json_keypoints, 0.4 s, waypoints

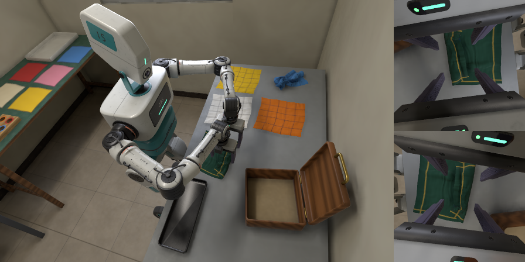R 423 -51 65, -4 9 -100, 99 -10 -5, 95. L 434 43 65, -6 -8 -100, -99 11 5, 95. Base. Camera 621 -632 1052, -29 56 -77, 94 29 -15
{"right": {"points": [427.5, -62.2, 184.1, 366.1, -45.3, 67.3, 480.0, -57.3, 62.0]}, "left": {"points": [440.6, 52.6, 184.0, 376.8, 49.5, 67.3, 490.6, 36.8, 61.8]}, "base": [0.0, 0.0, 0.000]}

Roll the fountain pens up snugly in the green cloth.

{"right": {"points": [424.7, -61.3, 172.7, 366.5, -45.0, 55.4, 475.3, -57.5, 50.9]}, "left": {"points": [439.5, 52.1, 173.2, 378.2, 48.7, 56.4, 487.0, 36.6, 51.1]}}
